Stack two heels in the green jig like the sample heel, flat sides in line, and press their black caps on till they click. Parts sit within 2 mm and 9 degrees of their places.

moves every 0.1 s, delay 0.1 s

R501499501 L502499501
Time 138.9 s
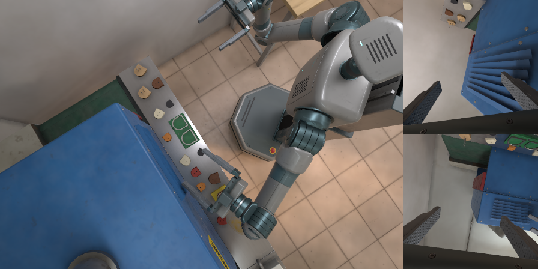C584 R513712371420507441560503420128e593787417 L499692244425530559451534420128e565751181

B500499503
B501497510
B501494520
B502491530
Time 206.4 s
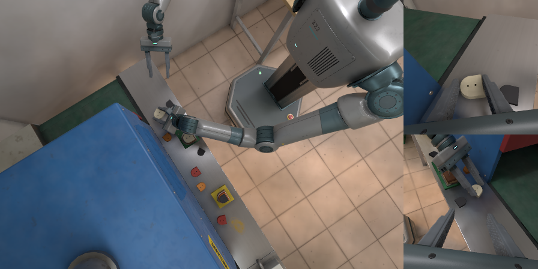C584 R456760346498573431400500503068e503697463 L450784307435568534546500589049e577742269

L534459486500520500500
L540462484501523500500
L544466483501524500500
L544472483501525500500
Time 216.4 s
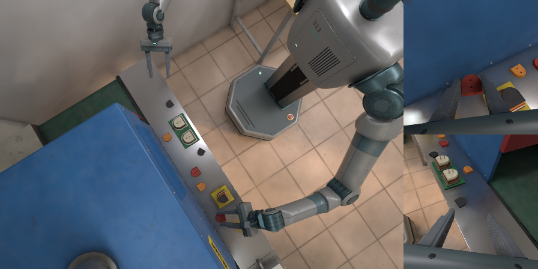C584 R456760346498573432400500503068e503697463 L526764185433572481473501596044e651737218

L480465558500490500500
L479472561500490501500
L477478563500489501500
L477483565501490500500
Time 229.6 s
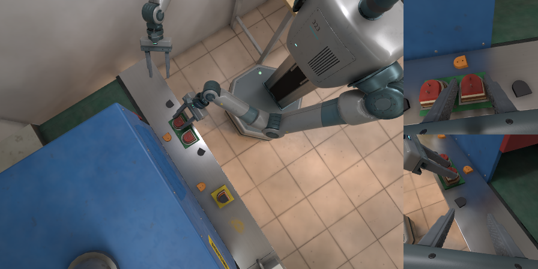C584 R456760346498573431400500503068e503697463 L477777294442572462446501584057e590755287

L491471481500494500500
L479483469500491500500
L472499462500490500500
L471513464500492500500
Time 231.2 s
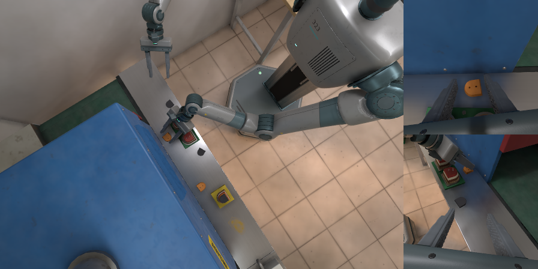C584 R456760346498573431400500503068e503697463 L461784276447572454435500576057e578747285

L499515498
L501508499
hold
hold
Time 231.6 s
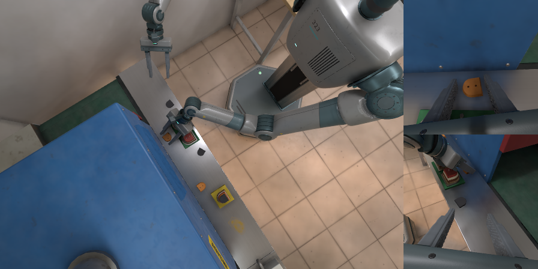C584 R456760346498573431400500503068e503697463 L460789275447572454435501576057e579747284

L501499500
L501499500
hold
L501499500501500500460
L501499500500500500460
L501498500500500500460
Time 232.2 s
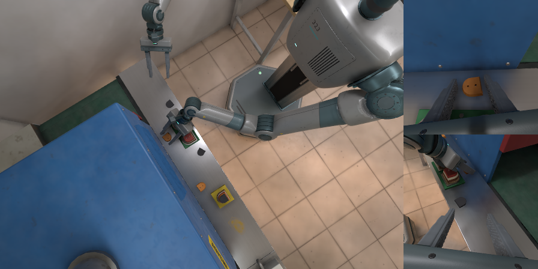C584 R456760346498573431400500503068e503697463 L460789275447572455435500576041e579747284

L501498500500500500490
L502494500500502500490
L504486500500505500490
L507479499500512500500
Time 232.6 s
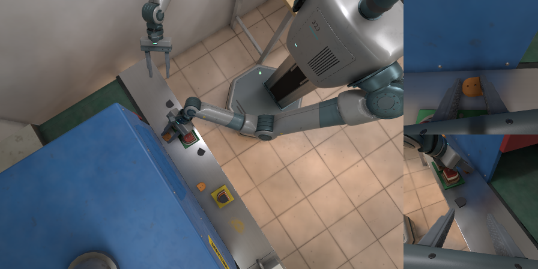C584 R456760346498573431400500503068e503697463 L461788275446572456437501578040e579747283

L511474500500520500500
L515473500500527500500
L518474501500532500500
L520476501500535500500e529500440
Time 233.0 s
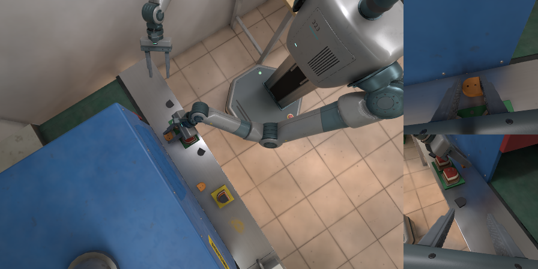C584 R456760346498573431400500503068e503697463 L465779275437572471459501591040e587750271

L521479502500537500500e527494436
L522481502501537500500e525487435
L523482502501537500500
L523483502501537500500
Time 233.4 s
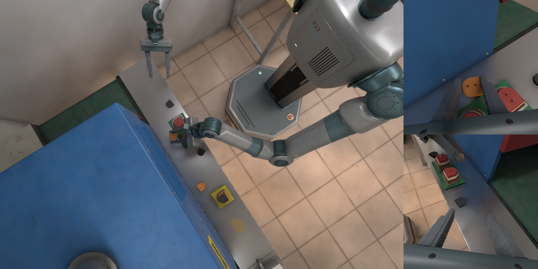C584 R456760346498573431400500503068e503697463 L471773276431572499500501600040e596747251

L523485502500537500500
L523486502501537500500
L523488501501537500500
L522489501501537499500
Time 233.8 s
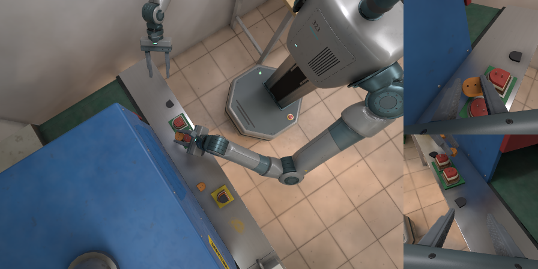C584 R456760346498573431400500503068e503697463 L479769277436572527541501591040e601738233

L522491500501537500500
L521493501501535500500
L519496500501531500500
L516499501500525500500
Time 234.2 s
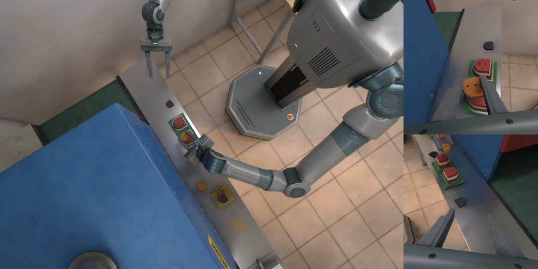C584 R456760346498573431400500503068e503697463 L485767277452572551573500568040e600730225

L512504500500518500500
L508506501500511500500
L505505500
hold
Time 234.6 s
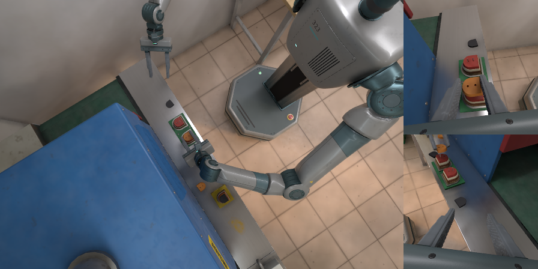C584 R456760346498573431400500503068e503697463 L488768277462572558583500555040e598728225

hold
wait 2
L501501500
L501503501500501500500
L501506501
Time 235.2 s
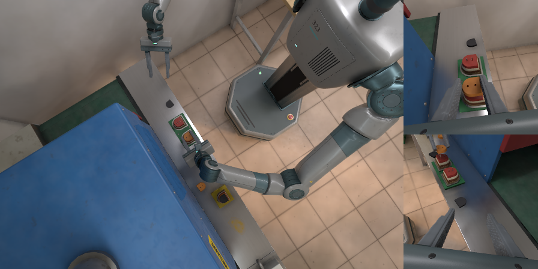C584 R456760346498573431400500503068e503697463 L488769277462572558584500555040e598728225

L501506501
L501507500
L501506500
L501506500
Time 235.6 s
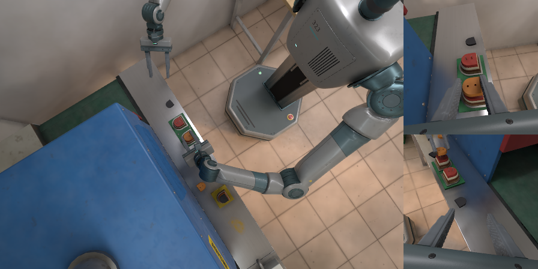C584 R456760346498573431400500503068e503697463 L488771278462572558584500554040e598729226

L501506500
L501507500
L501507500
L502507500
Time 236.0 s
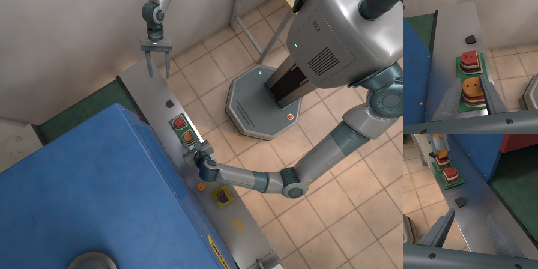C584 R456760346498573431400500503068e503697463 L488774278462572558584500554040e598730226

L502505500
L502504500
L501503499
hold
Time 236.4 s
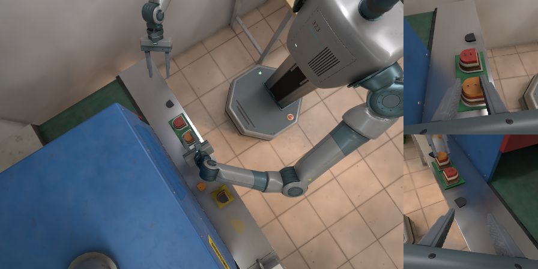C584 R456760346498573431400500503068e503697463 L488776278462572558584500554040e598731227

hold
L501500500500500500517
hold
L501499500
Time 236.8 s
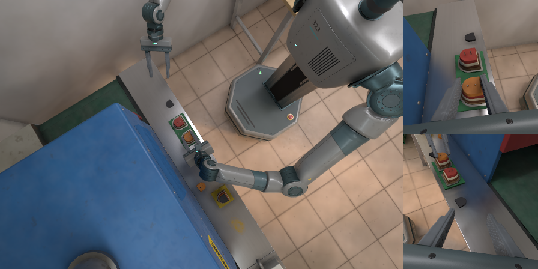C584 R456760346498573431400500503068e503697463 L488777278462572559584500554057e598731227

hold
hold
L504493495500498500500
L507485489500494500500
L511480479500487501500
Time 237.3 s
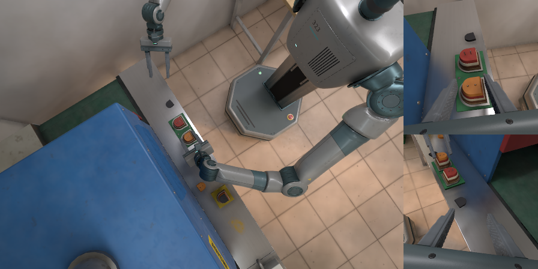C584 R456760346498573431400500503068e503697463 L488776277462572558584500555057e599730226

L514478471500479501500
L517482463500472500500
L518485459500467500500
L518488456500465500500
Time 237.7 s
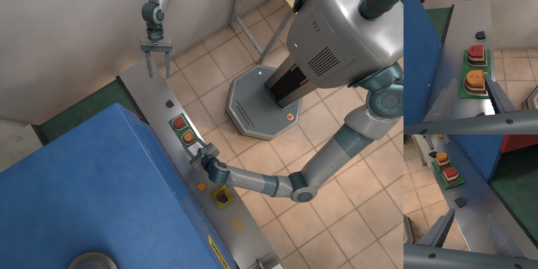C584 R456760346498573431400500503068e503697463 L493769267449572547568501574057e612731219

L518492456501464501500
L517494454501464501500
L517497454501464501500
L516499454500464500500
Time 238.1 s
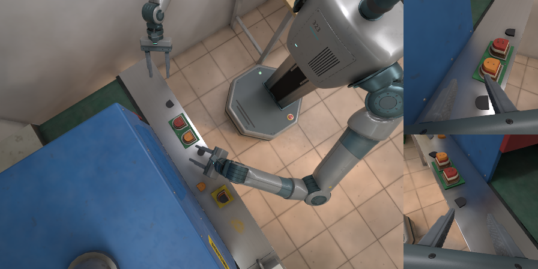C584 R456760346498573431400500503068e503697463 L498767252434572522533501594057e625735219

L516502454500464500500
L515504454500463500500
L515506454500463500500
L514508454500463500500
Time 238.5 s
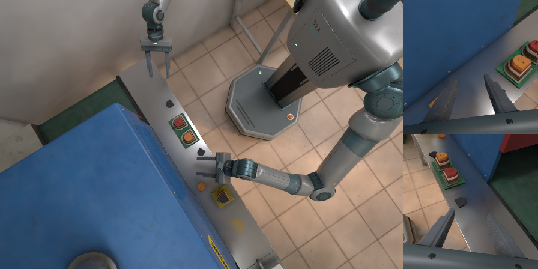C584 R456760346498573431400500503068e503697463 L503768237431572494492500600057e631742224

L513510454500463500500
L511514457500466500500
L508516461499469500500
L504518469499477500500
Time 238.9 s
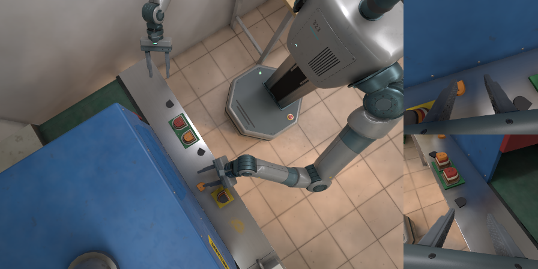C584 R456760346498573431400500503068e503697463 L507771222439572468453500588057e629748232

L500518477499485500500
L499514485
hold
L501503497
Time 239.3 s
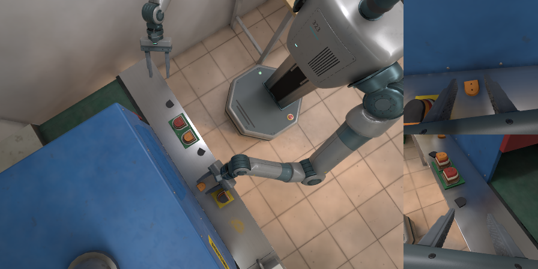C584 R456760346498573431400500503068e503697463 L507777215445572457439500579057e626750236

hold
hold
hold
L496508497
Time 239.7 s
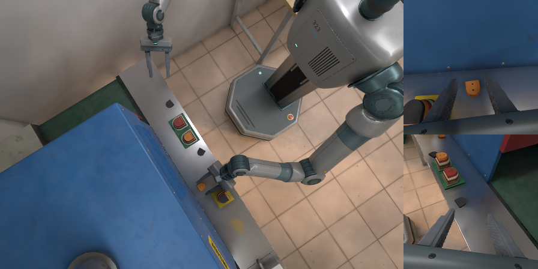C584 R456760346498573431400500503068e503697463 L507778214445572457439501579057e626750236

L491517493
L490525493
L493526494
L497522497
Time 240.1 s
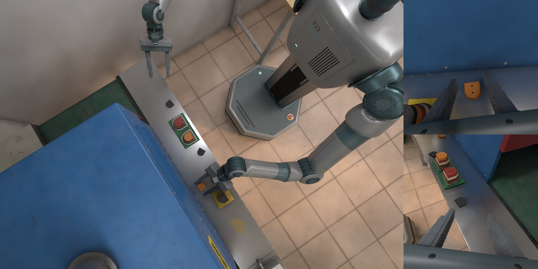C584 R456760346498573431400500503068e503697463 L504784212445572457439501579057e625751237

L499516499
hold
L501503500
hold
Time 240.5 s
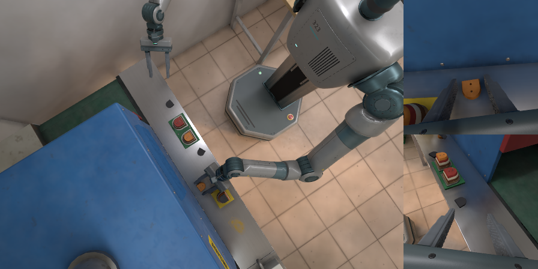C584 R456760346498573431400500503068e503697463 L504789212445572457439501579057e625752239

hold
hold
L501499499500500500460
L501499499500500500460
L501499499500500500460
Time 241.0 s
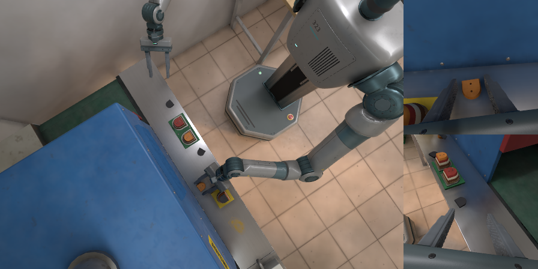C584 R456760346498573431400500503068e503697463 L504789212445572457439501579040e625752239

L501499500500500500490
L501498500500500500490
L500493503500502500490
L499487506500506500500
L497484511500512500500
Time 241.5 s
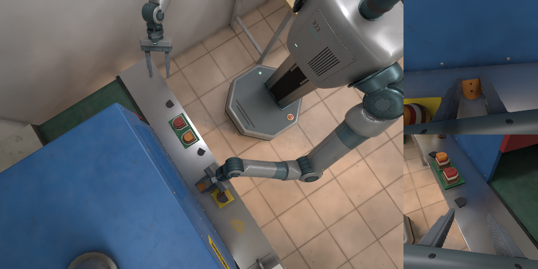C584 R456760346498573431400500503068e503697463 L504788212445572458440501580039e625751238

L494484516501517500500
L492487521501521500500
L491489524500523500500
L491492526500525501500
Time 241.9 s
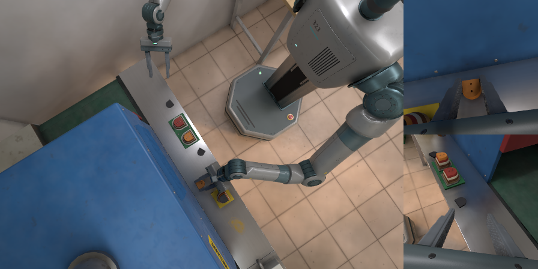C584 R456760346498573431400500503068e503697463 L501783218438572469456501590039e627748232

L491495526500525501500
L491498527501525500500
L490499527501525500500
L490502527500525500500
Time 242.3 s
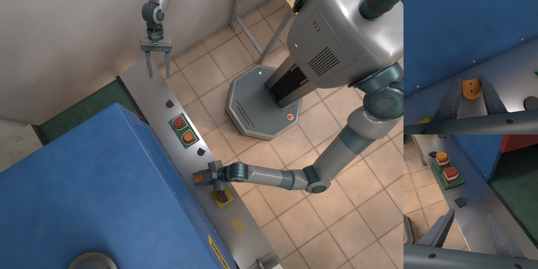C584 R456760346498573431400500503068e503697463 L498782227432572487483501598039e628743226

L490505527500525500500
L491508525500523500500
L493510521500520500500
L496512515501514500500
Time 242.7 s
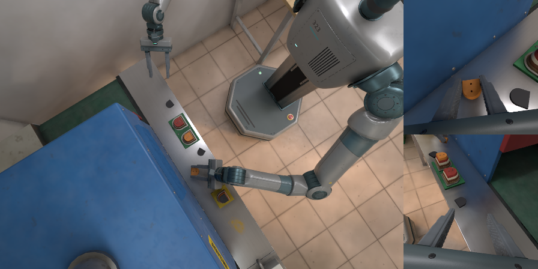C584 R456760346498573431400500503068e503697463 L494784235431572506510501599039e625738221

L498512509501509500500
L499509505
L499506503
L500503502
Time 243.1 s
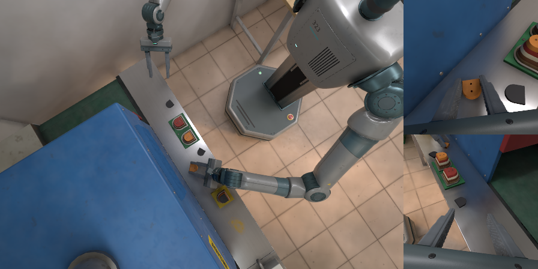C584 R456760346498573431400500503068e503697463 L493788239432572514521500598039e623737221

hold
hold
hold
L501499499500500501519
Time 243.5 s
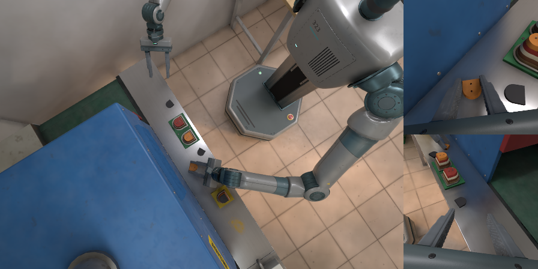C584 R456760346498573431400500503068e503697463 L493789239432572514521500598039e623737221

hold
hold
hold
L502498500
L505490500500497500500
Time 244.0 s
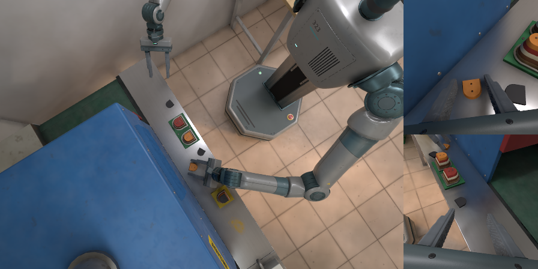C584 R456760346498573431400500503068e503697463 L493789239432572514521500598058e624738221

L509481500500492500500e505500499
L511474501500483500500
L511472503500475500500
L508474504500468500500
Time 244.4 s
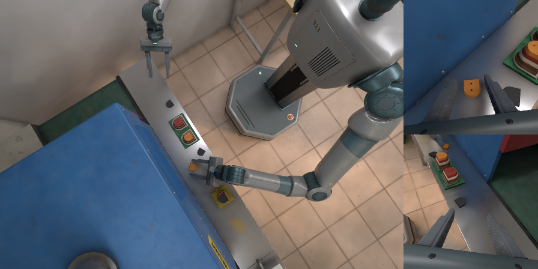C584 R456760346498573431400500503068e503697463 L496782239431572504506500600058e626740223

L506476503500463500500
L505480503500461501500
L505483504500460501500
L504486504500460501500
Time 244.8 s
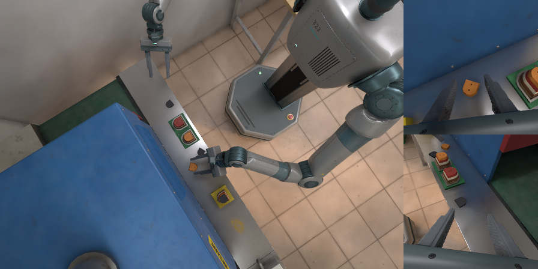C584 R456760346498573431400500503068e503697463 L497775240435572475465500594058e620750237

L503488504500460500500e456517555
L502492504500460500500e452511554
L501495503499460500500e450505553
L501497503499460500500e449500553
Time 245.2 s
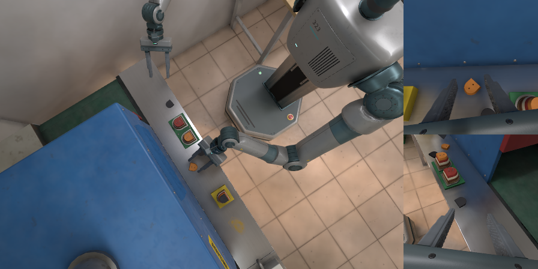C584 R456760346498573431400500503068e503697463 L498773241452572450427500568058e606755255

L500500502499461500500
L500503501500464500500
L499507499500469500500
L499511496500478500500
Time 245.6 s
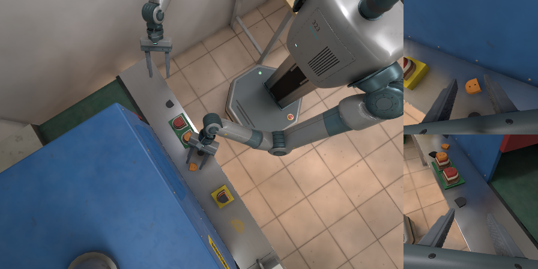C584 R456760346498573431400500503068e503697463 L497774242477572434405500532058e591753270

L499513494500487500500
L500511494500494500500
L501506497
hold
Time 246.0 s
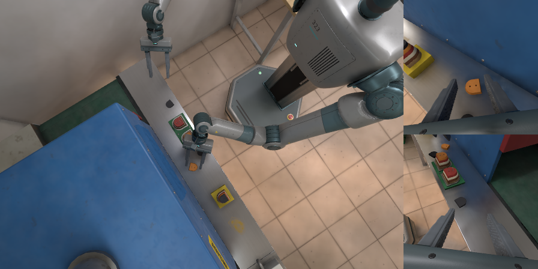C584 R456760346498573431400500503068e503697463 L497778240486572432402500521058e588751273

hold
L501499500500500500500
hold
L500504496
L499513491
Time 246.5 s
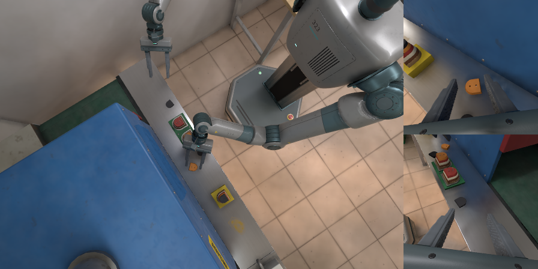C584 R456760346498573431400500503068e503697463 L497778240486572432402500521058e588751273

L498521488e501499494
L498526488
L499524492
L500520496
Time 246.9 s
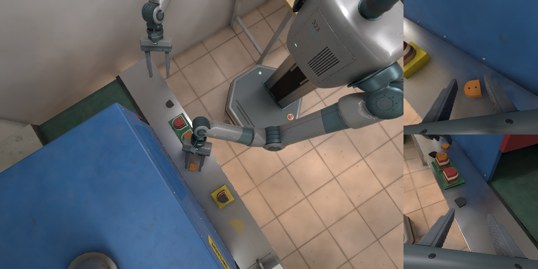C584 R456760346498573431400500503068e503697463 L496786236486572432402500520058e588751272

L501513499
hold
hold
hold
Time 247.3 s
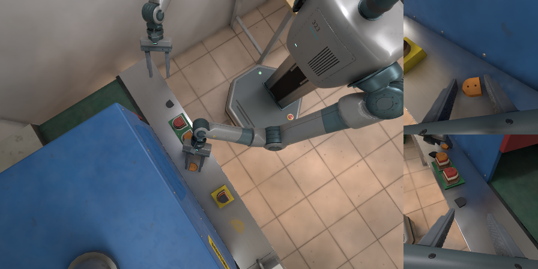C584 R456760346498573431400500503068e503697463 L496789236486572432402500521058e589752273

hold
L501499500500500500460
L501499500500500500460
L501499500500500500460
L501499500500500500490
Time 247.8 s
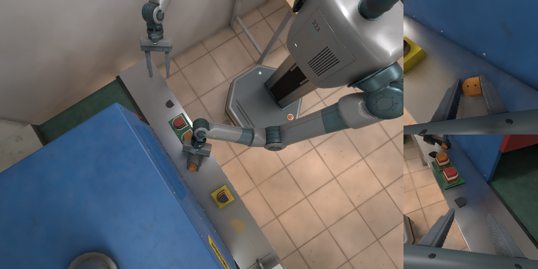C584 R456760346498573431400500503068e503697463 L496789236486572432402500521040e589752273

L501494501500502500490
L500487504500506500490
L499479509500513500500
L497474515500520500500
L495472521500527500500
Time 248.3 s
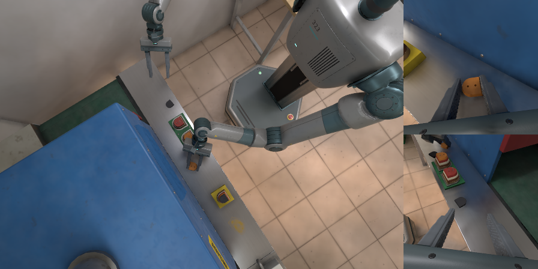C584 R456760346498573431400500503068e503697463 L495785238480572433404501529040e592753270

L493472527500532500500e523505475
L493474530500535500500e524502471
L493476532500537500500e522500468
L493479533500537500500e520497468
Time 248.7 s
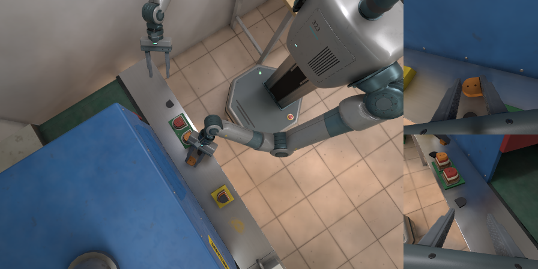C584 R456760346498573431400500503068e503697463 L492776247458572445421501561040e600754262

L492481533500537500500
L491482533500537500500
L491484534501537500500
L491485534501537500500
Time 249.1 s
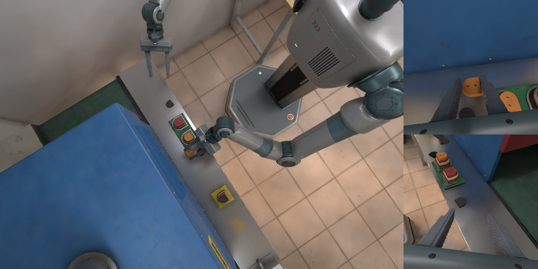C584 R456760346498573431400500503068e503697463 L489770258439572467453501588040e605752251

L491487534501537500500
L491488534501538500500
L491490534501538500500
L491491534501537500500
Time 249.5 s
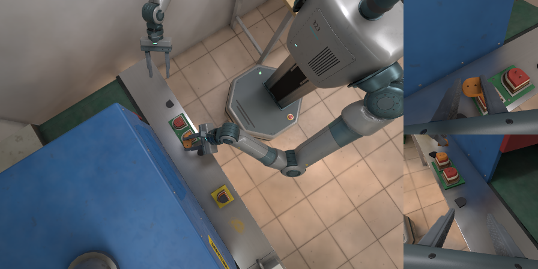C584 R456760346498573431400500503068e503697463 L486766269431572495494501600040e606746240

L490492534501537500500
L490494533501537500500
L490496533501537500500
L490498532501537500500
